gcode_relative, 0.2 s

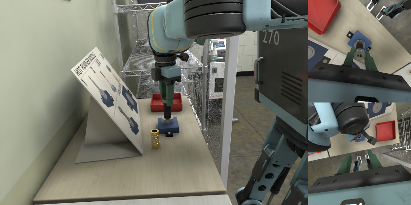R 297 -61 295, 35 0 -94, 0 -100 0, 48. L 402 -61 105, 1 0 -100, -42 91 0, 30. Base. Camera 440 609 375, 1 -93 -38, -100 2 -6

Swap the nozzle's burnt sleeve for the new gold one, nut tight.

T1 G91 G1 X0.0 Y0.0 Z0.0 A0.0 B0.0 C0.0 S48.8
T2 G91 G1 X0.1 Y0.3 Z0.3 A-0.1 B0.0 C23.6 S1.0
